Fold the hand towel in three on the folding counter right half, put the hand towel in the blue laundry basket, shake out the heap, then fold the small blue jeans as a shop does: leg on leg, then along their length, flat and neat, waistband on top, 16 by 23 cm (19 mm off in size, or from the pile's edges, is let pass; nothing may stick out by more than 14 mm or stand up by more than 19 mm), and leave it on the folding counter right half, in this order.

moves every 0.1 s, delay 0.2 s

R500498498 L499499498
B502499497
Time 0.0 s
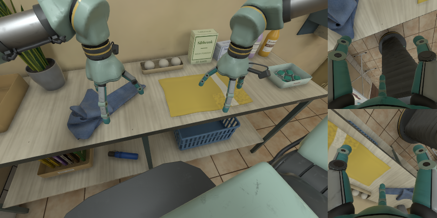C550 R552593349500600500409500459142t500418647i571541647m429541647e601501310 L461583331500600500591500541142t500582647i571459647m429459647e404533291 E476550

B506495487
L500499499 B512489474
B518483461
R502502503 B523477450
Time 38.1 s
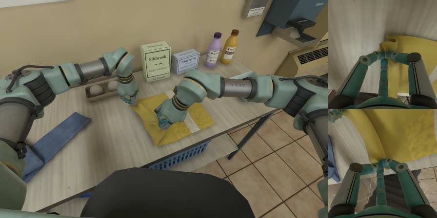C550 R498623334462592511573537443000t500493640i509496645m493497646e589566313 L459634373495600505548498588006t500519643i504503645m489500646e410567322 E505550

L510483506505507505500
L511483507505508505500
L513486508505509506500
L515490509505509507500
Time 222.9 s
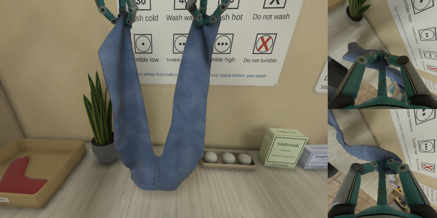C524 R524486356504580560587468537002t500488645i509502647m494503647e554485277 L473486362507579561511438578001t500505646i505494647m489493643e433488289 E504524

R483499482497502506500 L499499504502515504500
R483499482497502506500 L499499504502515504500
R484499481497502505500 L500500504502515504500
R483499481497502505500 L500499503502515505500
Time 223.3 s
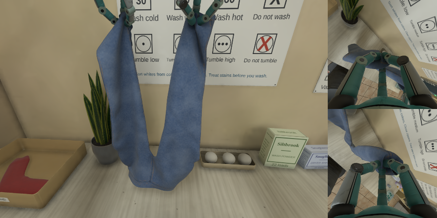C524 R518487351500582558590475536002t500488645i509502647m494503647e553484276 L473486364513578562527437573001t500505646i505494646m489494643e432490291 E504524

R483500481497502505500 L500499503502515505500
R483500482497502506500 L499499503502515504500
R484499482497502506500 L499499504502515504500
R484499482497502506500 L499499504502515504500
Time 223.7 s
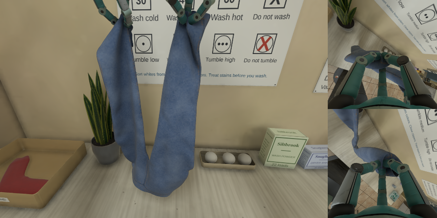C524 R512487346497584555592481535002t500488645i509502647m494503647e551483274 L473487366519577560541438566001t500505646i505494646m489494643e430491292 E504524

R484499482497502505500 L500499504502515505500
R484500482497502505500 L500499504502515504500
R485499483497502505500 L500499503502514504500
R490499487498502504500 L500499502501510503500
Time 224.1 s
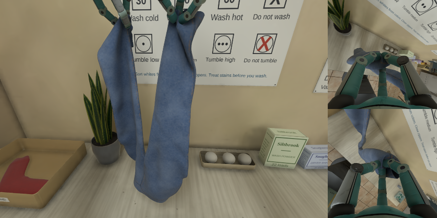C524 R507487341493585552594488533002t500488645i509502647m494503647e550482273 L473487368526577558555439557001t500505646i505494646m488494644e430492294 E504524

hold
hold
R501499497
hold
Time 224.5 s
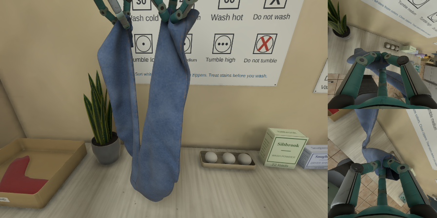C524 R503487337491586551595492531002t500488645i509502647m494503647e550481272 L472487369529577556562440550001t500505646i505494646m488494644e431493294 E504524

hold
hold
hold
R501498496 L501498495
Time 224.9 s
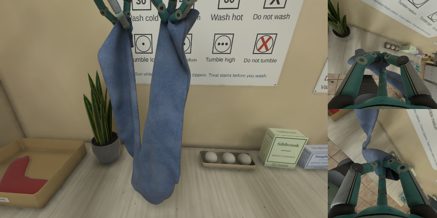C524 R503487337490586550595492531002t500488645i509502647m494503647e549481272 L472487369529577556562440550001t500505646i505494646m488494644e431493294 E504524

R501497495 L501497494
R501497494e500502504 L501497493
L501497494
R501498496 L501498495
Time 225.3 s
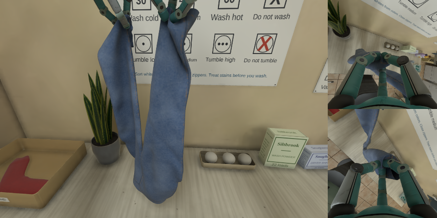C524 R503487337490586550595492531002t500488645i509502647m494503647e549481271 L473487368529577556562440550001t500505646i505494646m488494644e431493294 E504524

hold
hold
hold
hold
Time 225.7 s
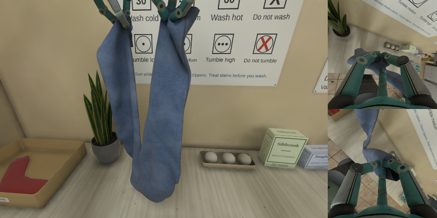C524 R503486336490586550595492531002t500488645i509502647m494503647e550482272 L473487368529577556562440550001t500505646i505494646m488494644e430492294 E504524

hold
hold
hold
hold
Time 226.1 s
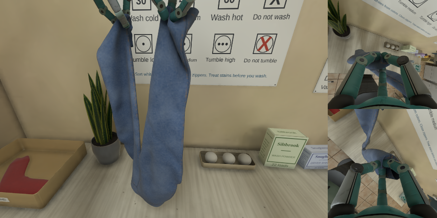C524 R503486336490586550595492531002t500488645i509502647m494503647e550482272 L473487368529577556562440550001t500505646i505494646m488494644e430492294 E504524

hold
hold
hold
hold
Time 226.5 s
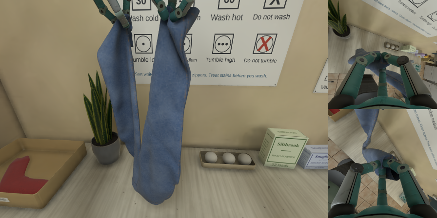C524 R503486336490586550595492531002t500488645i509502647m494503647e550482272 L472487368529577556562440550001t500505646i505494646m488494644e430492294 E504524

hold
hold
hold
hold
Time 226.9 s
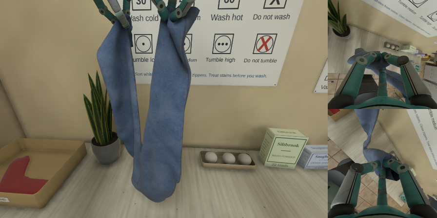C524 R503486336490586550595492531002t500488645i509502647m494503647e550482272 L472487368529577556562440550001t500505646i505494646m488494644e430492294 E504524

hold
hold
hold
hold
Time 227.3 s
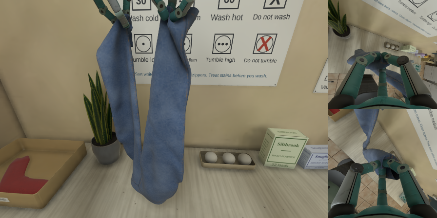C524 R503486336490586550595492531002t500488645i509502647m494503647e550482272 L472487368529577556562440550001t500505646i505494646m488494644e430492294 E504524

hold
hold
hold
hold
